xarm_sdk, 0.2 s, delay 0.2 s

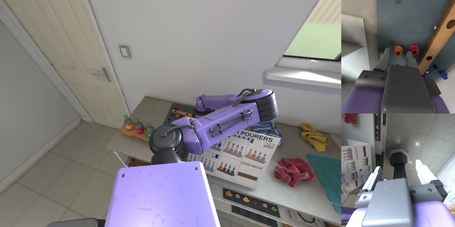R 483 -73 433, 0 0 -100, 0 -100 0, 94. L 293 583 58, 0 0 -100, 38 92 0, 46. Base. Head 85 46. Camera 57 80 703, 6 70 -72, 100 -9 0
right.set_servo_cartesian([483.1, -73.2, 432.8, -180.0, 0.0, -0.1])
right.set_gripper_position(850)
left.set_servo_cartesian([293.0, 582.8, 57.7, -179.8, 0.1, 157.4])
left.set_gripper_position(420)
base.move(0.0, 0.0, 0.0)
head.move(84.9, 45.8)

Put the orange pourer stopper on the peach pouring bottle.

right.set_servo_cartesian([483.4, -72.8, 432.7, -180.0, 0.0, -0.1])
left.set_servo_cartesian([293.7, 582.8, 41.1, -179.9, 0.1, 157.4])
left.set_gripper_position(311)
base.move(0.1, 0.0, 0.0)
head.move(84.8, 45.7)
